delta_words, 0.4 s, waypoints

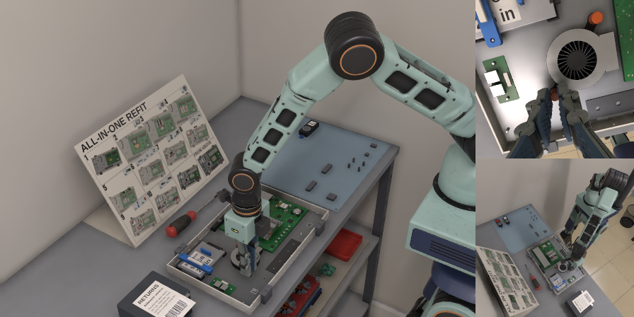R -8 1037 966, 0 100 0, 56 0 83, 10. Base. Camera 1077, -2 60 80, 100 3 0

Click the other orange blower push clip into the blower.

R right 1 away 1 tipaway 0 close 10
